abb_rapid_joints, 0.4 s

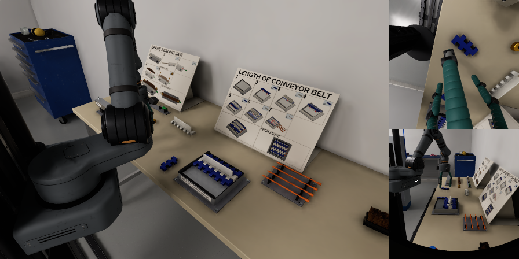R joints -13 -66 32 112 -13 49 -109, 269 345 57, -2 -11 -99, 8 99 -11, 102. Torso joints 778. Base. Camera 188 -461 589, 31 78 -55, 93 -38 -1
MoveAbsJ [-13.2,-66.3,32.1,112.3,-12.7,48.9,-108.6], vmax, fine, tool0;
g_MoveTo 101.6;
Set_torso [777.6];
Set_base [0.0,0.0,0.0];

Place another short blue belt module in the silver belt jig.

MoveAbsJ [-18.9,-64.2,36.3,105.7,-14.0,52.0,-112.4], vmax, fine, tool0;
Set_base [0.0,0.1,0.0];
